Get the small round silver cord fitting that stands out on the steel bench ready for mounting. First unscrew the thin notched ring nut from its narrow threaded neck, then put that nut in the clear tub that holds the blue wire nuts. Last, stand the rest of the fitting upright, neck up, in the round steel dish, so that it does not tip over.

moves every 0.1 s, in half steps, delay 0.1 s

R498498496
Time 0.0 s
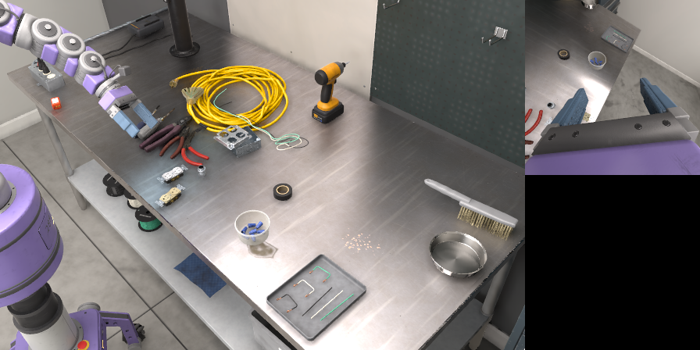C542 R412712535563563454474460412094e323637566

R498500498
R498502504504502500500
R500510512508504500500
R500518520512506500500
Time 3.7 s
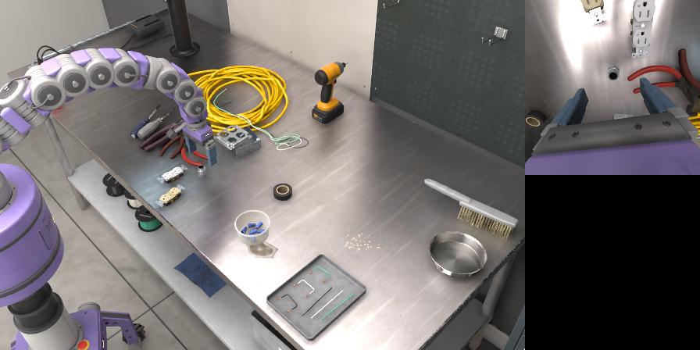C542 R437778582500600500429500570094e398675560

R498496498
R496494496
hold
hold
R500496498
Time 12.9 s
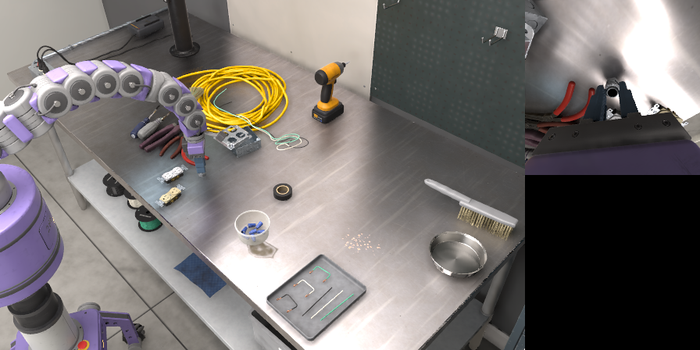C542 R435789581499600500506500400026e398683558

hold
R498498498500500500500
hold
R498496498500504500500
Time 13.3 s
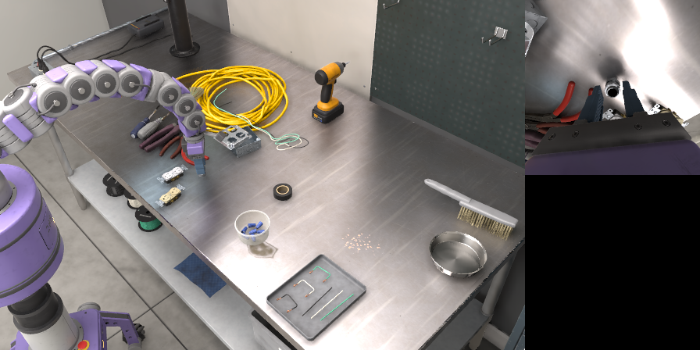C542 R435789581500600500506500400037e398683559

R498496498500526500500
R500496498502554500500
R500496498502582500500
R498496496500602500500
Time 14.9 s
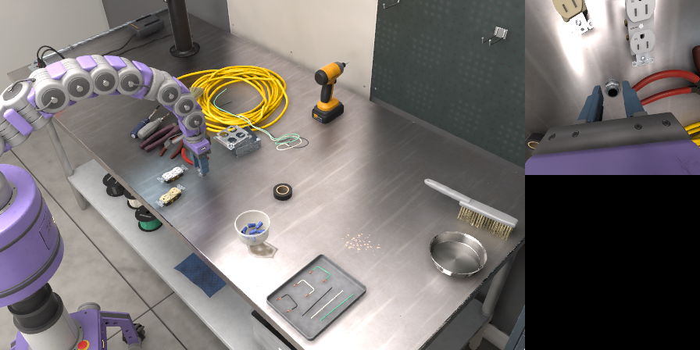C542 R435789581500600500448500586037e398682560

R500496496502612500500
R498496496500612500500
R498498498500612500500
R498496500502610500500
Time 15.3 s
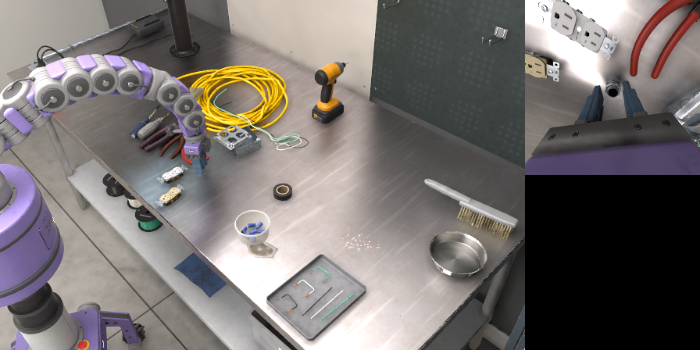C542 R435789581500600500520500598037e398682561

R498496498502610500500
R500496496502610500500
R500498498502612500500
R498496498502612500500
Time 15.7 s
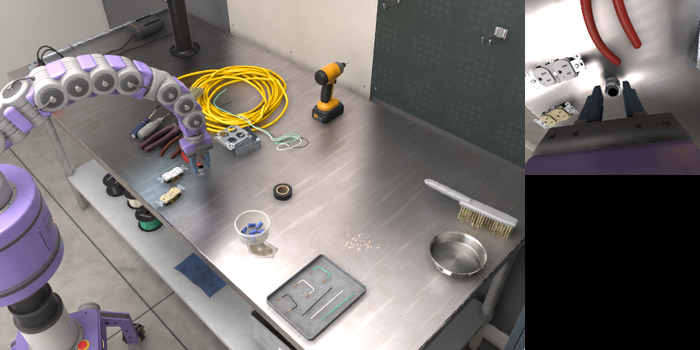C542 R435789581500600499586500552037e398682561

R498496498500612500500
R498496498500608500500
R500498498502592500500
R500496498502570500500
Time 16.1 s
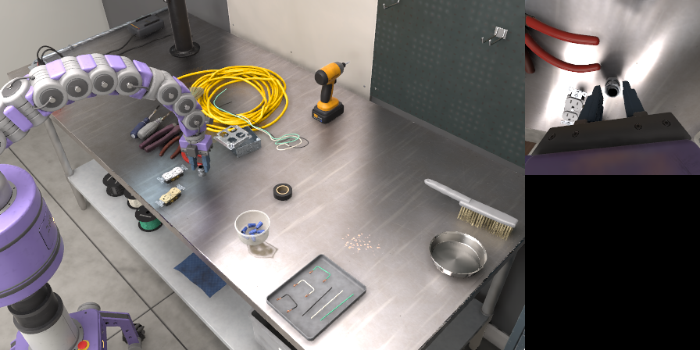C542 R434789581500600499592500462037e398682561

R498496496500540500500
R498496498
hold
R500498498500500500464
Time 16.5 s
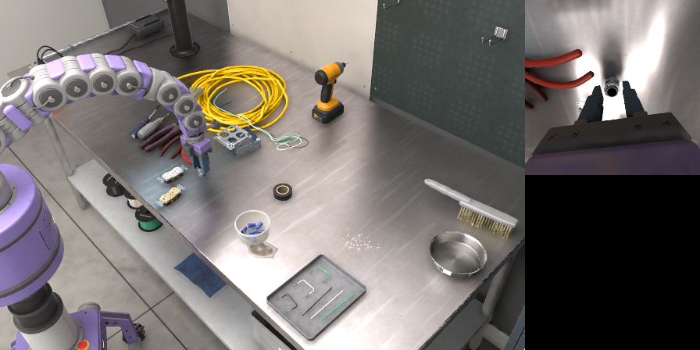C542 R435789581500600500575500434037e398682561

hold
hold
hold
hold
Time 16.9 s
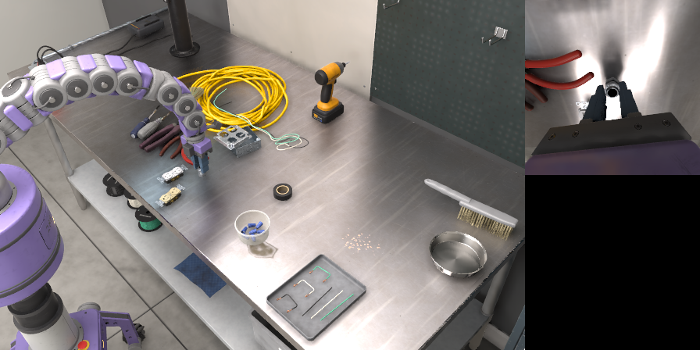C542 R435789581500600500575500433026e398682561

R498500498
R498504498
R498506498
hold
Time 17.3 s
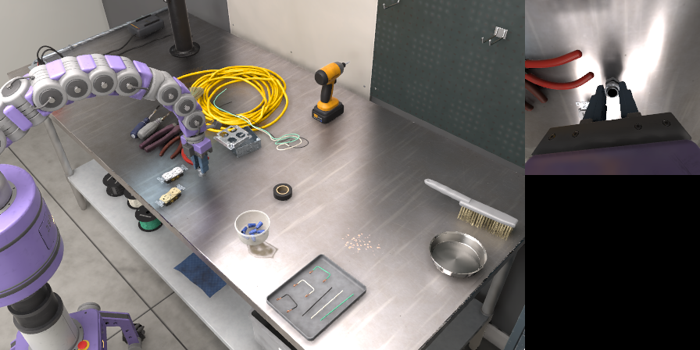C542 R435789581500600500575500433026e398682561

hold
R498506498500478500500
R498506498500452500500
R498506498500424500500
R498506498500404500500
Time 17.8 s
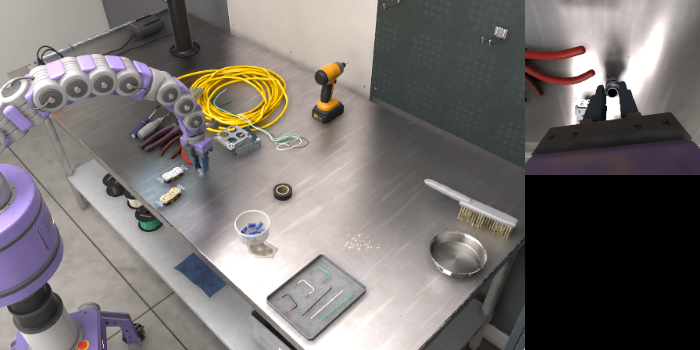C542 R435789581500600500585500447026e398683561

R498506498500394500500
R498506498500392500500
R498506498498394500500
R498506496498394500500
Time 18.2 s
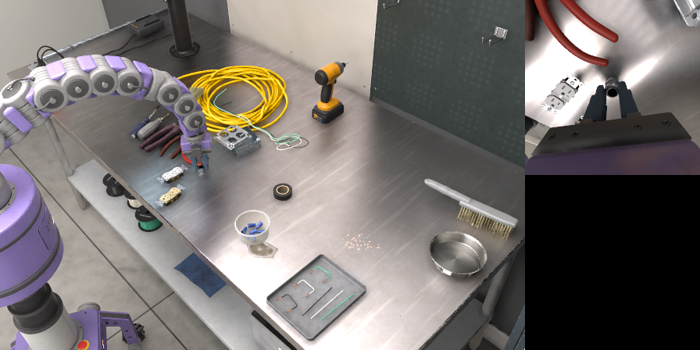C542 R435789581500600500600500509026e399682561

R498506498500392500500
R498506496500392500500
R498506496500394500500
R498506498498392500500
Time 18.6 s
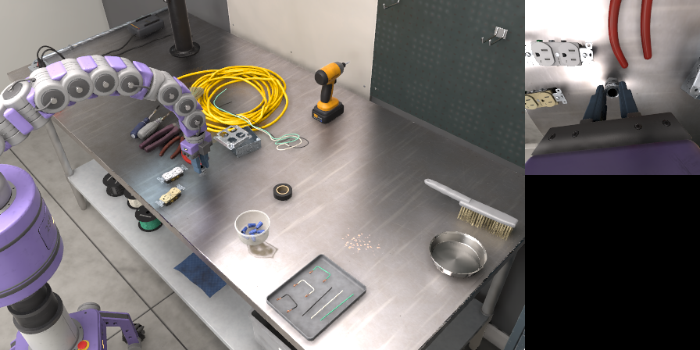C542 R435789581500600500564500577026e399682561

R496506496498392498500
R496506496500392498500
R496506496500392500500
R498506498498392500500
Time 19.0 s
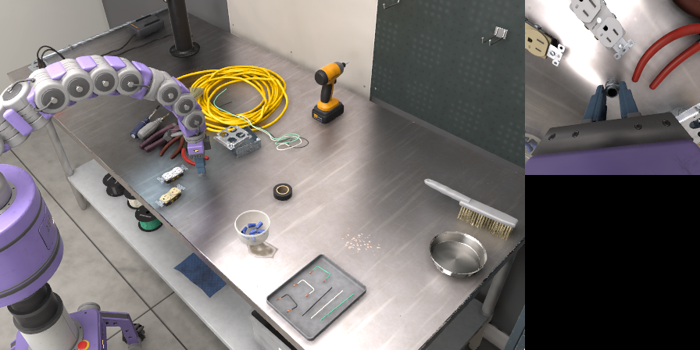C542 R435789581501600500481500598026e398682560

R498506498498394500500
R498506498498394500500
R498506496498392500500
R498506496498392498500
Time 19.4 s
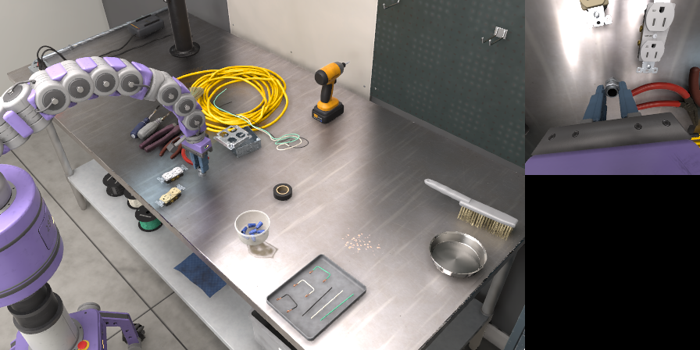C542 R435789581500600500423500563026e399682560

R498506496500392498500
R498504496500394500500
R498504498498392500500
R498504498498392498500
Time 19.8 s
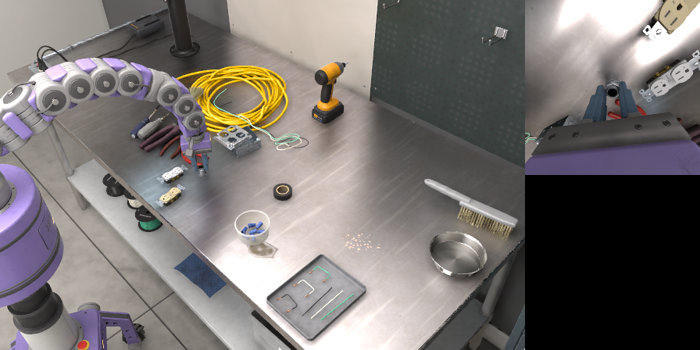C542 R435789581500600501402500479026e398683559

R498504498500392498500
R498506496500392500500
R498506496500392500500e504510498
R498504496500398498500
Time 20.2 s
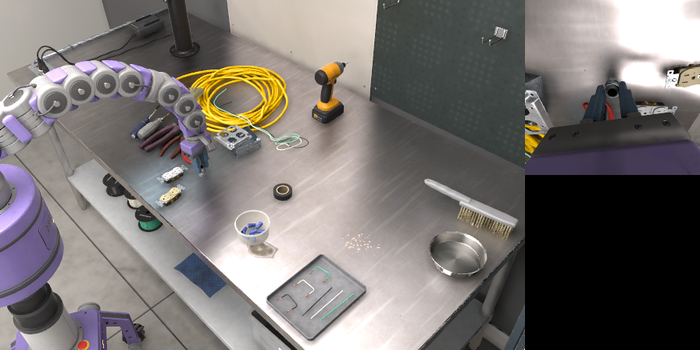C542 R435789581500600500438500421026e398683558

R498500498500422498500
R498498496500448500500
R498496496500472500500
hold
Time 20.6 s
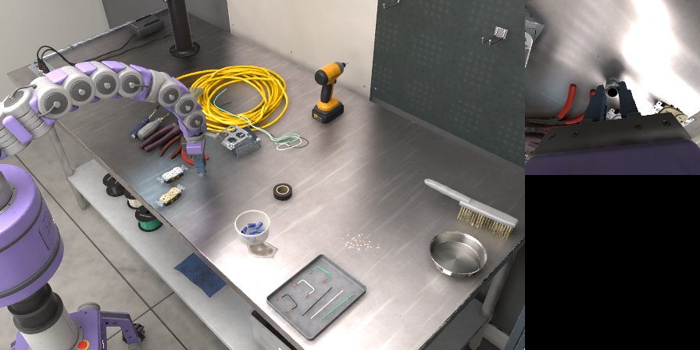C542 R435789581500600501498501400026e398683558

hold
hold
R498496498500500500511
hold
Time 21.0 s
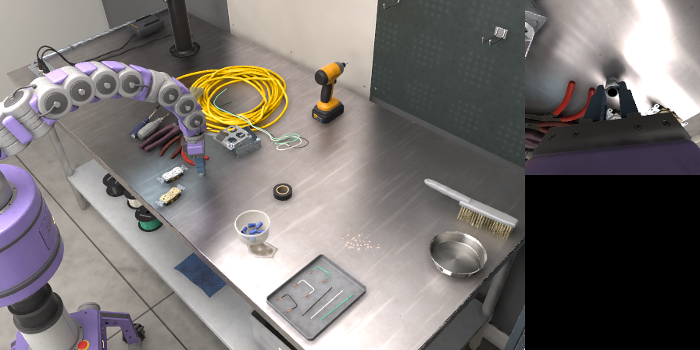C542 R435789581500600500506500400026e398683558

hold
hold
R498498496500516500500
R498498498500542500500
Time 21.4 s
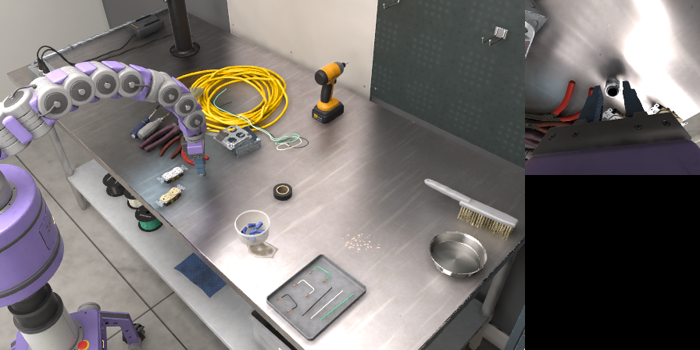C542 R435789581500600500506500400037e398683558

R500496498500570500500
R500496498502592500500
R500496496502606500500
R498496498500612500500
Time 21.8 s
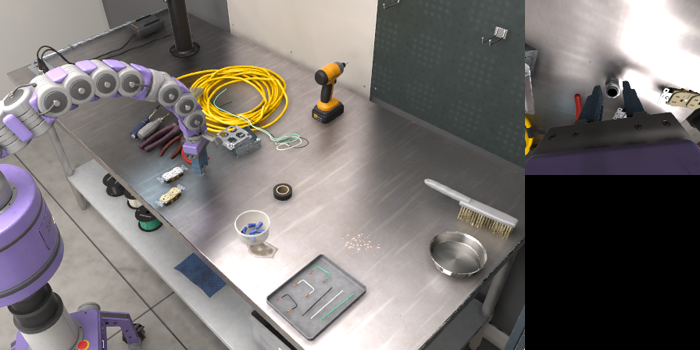C542 R435789581500600500469500405037e398683559

R498496498500612500500
R498496498500610500500
R500496498502612500500
R500496498502612500500
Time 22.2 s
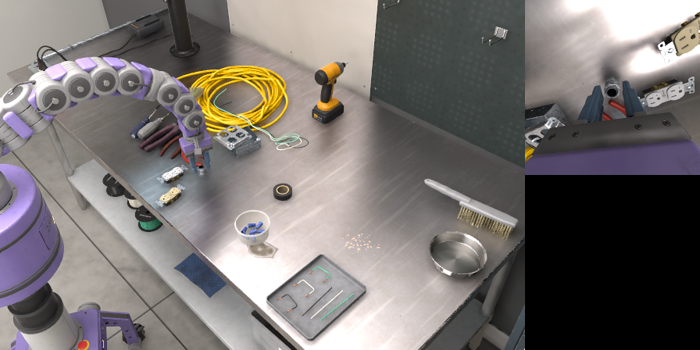C542 R435789581500600500409500459037e398682559

R498498496500612500500
R498498498500612500500
R498498498502612500500
R500496498502610500500
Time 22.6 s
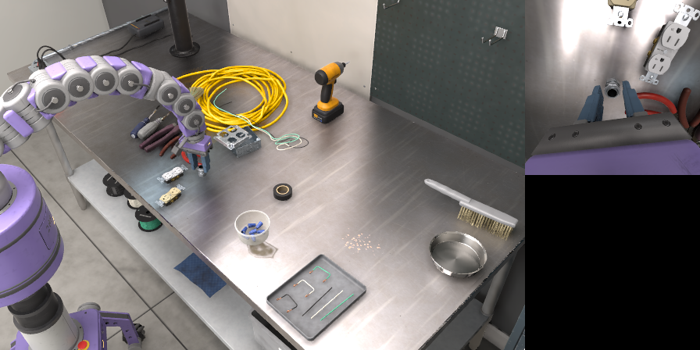C542 R435789581501600500408501540037e398682560

R500496498502612502500
R498496498502612502500
R498496496500610500500
R498496496500612500500
